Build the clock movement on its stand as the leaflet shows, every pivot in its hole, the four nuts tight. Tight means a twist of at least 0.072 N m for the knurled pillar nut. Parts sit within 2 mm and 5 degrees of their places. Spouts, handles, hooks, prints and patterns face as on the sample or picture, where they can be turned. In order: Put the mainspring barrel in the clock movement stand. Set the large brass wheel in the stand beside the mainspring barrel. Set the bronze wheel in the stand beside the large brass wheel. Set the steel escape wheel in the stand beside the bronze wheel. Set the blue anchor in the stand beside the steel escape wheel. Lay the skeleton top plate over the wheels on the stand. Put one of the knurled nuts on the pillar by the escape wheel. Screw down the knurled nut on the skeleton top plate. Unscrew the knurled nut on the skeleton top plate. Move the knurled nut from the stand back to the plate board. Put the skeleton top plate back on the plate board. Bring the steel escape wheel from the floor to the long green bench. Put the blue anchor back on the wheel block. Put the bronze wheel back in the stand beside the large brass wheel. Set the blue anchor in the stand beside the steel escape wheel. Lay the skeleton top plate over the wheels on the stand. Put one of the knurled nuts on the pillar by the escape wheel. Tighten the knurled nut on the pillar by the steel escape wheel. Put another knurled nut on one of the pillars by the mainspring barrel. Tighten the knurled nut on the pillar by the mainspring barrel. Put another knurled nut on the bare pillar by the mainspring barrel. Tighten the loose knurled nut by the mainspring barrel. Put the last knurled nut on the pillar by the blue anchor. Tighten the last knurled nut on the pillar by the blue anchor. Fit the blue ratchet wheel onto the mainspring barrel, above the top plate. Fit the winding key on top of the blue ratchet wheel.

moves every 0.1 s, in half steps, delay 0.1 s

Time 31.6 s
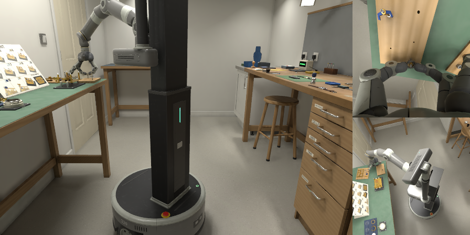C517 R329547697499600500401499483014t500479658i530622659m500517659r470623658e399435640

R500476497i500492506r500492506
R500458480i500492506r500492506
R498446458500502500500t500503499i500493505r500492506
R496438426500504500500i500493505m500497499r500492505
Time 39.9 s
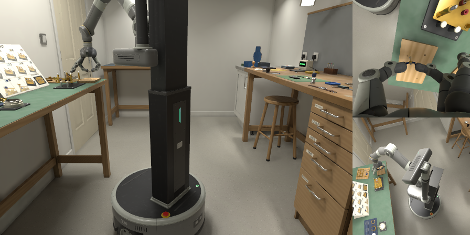C517 R343537670497600500400497491018t500478658i530616664m500519660r470616664e409407626

R479468464499578499500
R478470460499576499500
R477470456499576499500
R477470453499578499500
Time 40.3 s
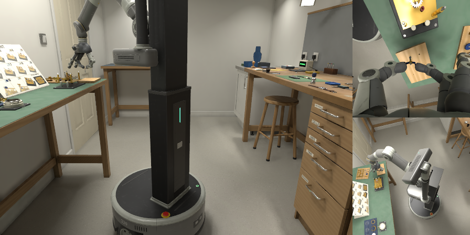C517 R338531661498600501413498549018t500478658i530616664m500519660r470616664e405403615

R474470453501578499500
R474472453499576499500
R474474453499576499500
R475476457500578500500
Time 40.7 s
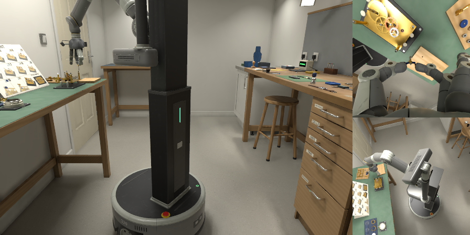C517 R332524651500600501456499590018t500478658i530616664m500519660r470616664e401401604

R475478457500578500500
R477480459497576500500
R481486463497576500500
R484490469500576500500
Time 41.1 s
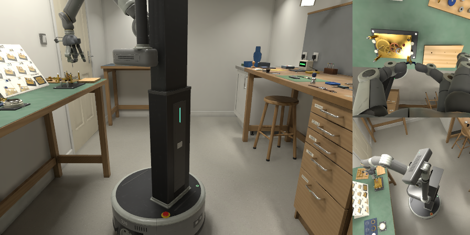C517 R327520642500600500515499599018t500478658i530616664m500519660r470616664e398400595

R485494470500574500500e489502472
R486500474500566500500
R489506483499554501500
R494514491500530500500
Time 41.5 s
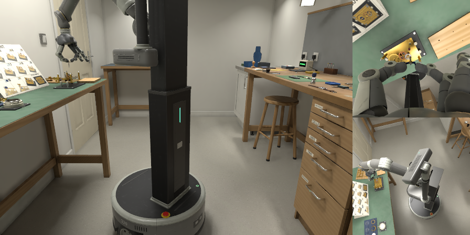C517 R324520637500600500561500579018t500478658i530616664m500519660r470616664e395401589

R499520496500508500500
R500514500
R501504501
R501500501500500500500
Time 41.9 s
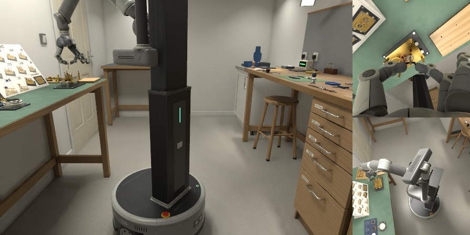C517 R324523636500600500564500577018t500478658i530616664m500519660r470616664e394402589

hold
R500502500500502500500
R503516497500508500500
R506532494500512500500
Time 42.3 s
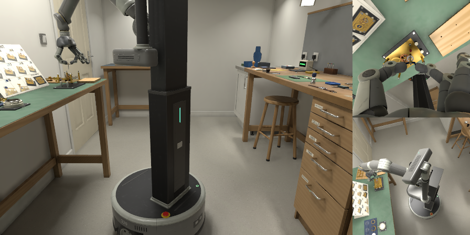C517 R324524636501600500566500575018t500478658i530616664m500519660r470616664e394403589

R501550496
R499558499
R500548500500502500500
R503534500
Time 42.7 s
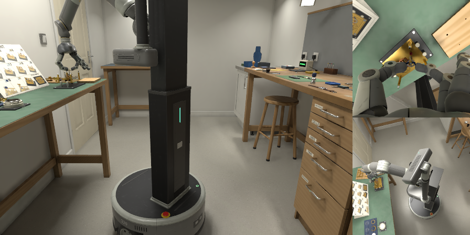C517 R324535635501600500569499572018t500478658i530616664m500519660r470616664e389408589

R503524500501500501500
R500520500
R499512499
hold
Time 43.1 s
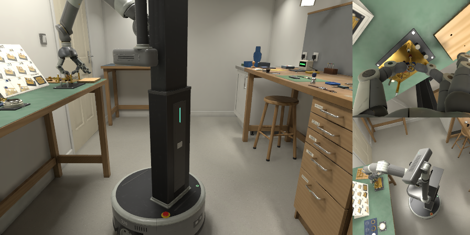C517 R325539635501600501569499572018t500477658i530616664m500519660r470616664e388410590

hold
Rt500501500m500498499
Rt500501500m500499500
Rt500499500m500501500
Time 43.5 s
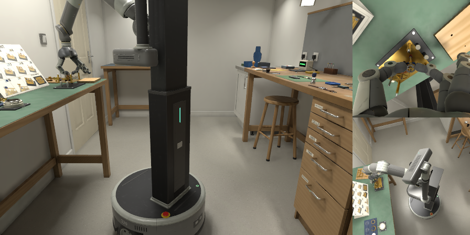C517 R325539635500600501569499572018t500477658i530616664m500519660r470616664e388409590

Rt500498500m500502500
Rt500496500m500504500
Rt500497500i500501499m500504500r500501499
Ri500505496r500505496
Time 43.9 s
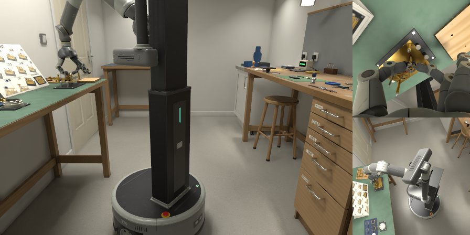C517 R325540635500600501569499572024t500475658i530616664m500522660r470616664e388410590

Ri500507494r500507495
Ri500507495r500506495
Rr500504497
Ri500503498r500503497
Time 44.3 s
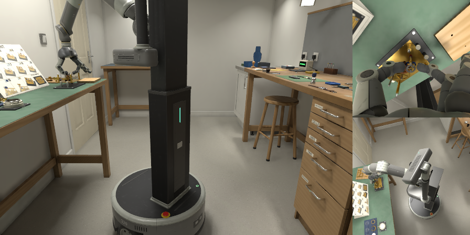C517 R325539635500600501569499572026t500474658i530623658m500524660r470621660e388410590

hold
Rr500502498
R500498500
R500484500
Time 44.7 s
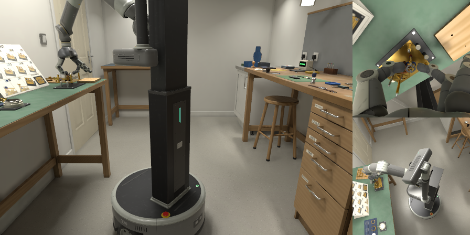C517 R325539635500600501569499572026t500474658i530625657m500524660r470625657e388409590

R500470500
R501464501
R501470501
R500482500
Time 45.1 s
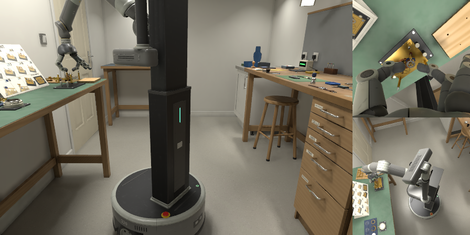C517 R325533635500600501569499572026t500474658i530625657m500524660r470625657e391406589

hold
hold
hold
B500500497
B500500489
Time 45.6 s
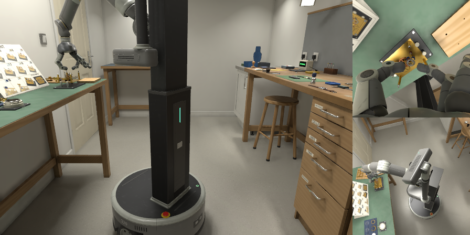C517 R325532635500600501569499572026t500474658i530625657m500524660r470625657e391406589

B500500477
R501500504 B500500465
B500500455
R503500503 B500500446
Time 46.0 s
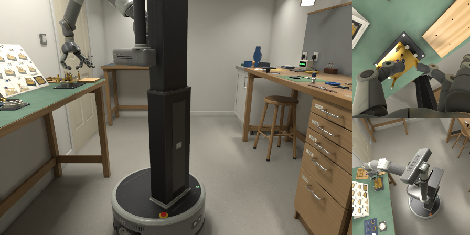C517 R331532647501600501575499566026t500474658i530625657m500524660r470625657e393406597

B500500438
B500500431
R501498501 B500500427
B500500425
